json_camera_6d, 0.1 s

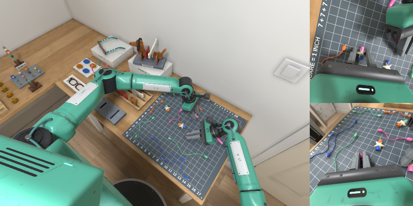R 176 169 864, -80 29 52, 6 -83 55, 9. L 224 64 932, 38 69 61, -55 71 -45, 30. Base. Camera 1637, -3 -55 -83
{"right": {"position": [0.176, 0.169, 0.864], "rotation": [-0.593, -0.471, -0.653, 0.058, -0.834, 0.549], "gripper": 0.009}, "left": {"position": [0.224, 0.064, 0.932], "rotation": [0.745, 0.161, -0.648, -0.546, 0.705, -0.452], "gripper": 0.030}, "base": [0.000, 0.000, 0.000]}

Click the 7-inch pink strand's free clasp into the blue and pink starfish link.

{"right": {"position": [0.176, 0.167, 0.862], "rotation": [-0.593, -0.471, -0.653, 0.058, -0.834, 0.549], "gripper": 0.000}, "left": {"position": [0.224, 0.063, 0.931], "rotation": [0.744, 0.161, -0.648, -0.545, 0.707, -0.451], "gripper": 0.000}, "base": [0.000, 0.000, 0.000]}
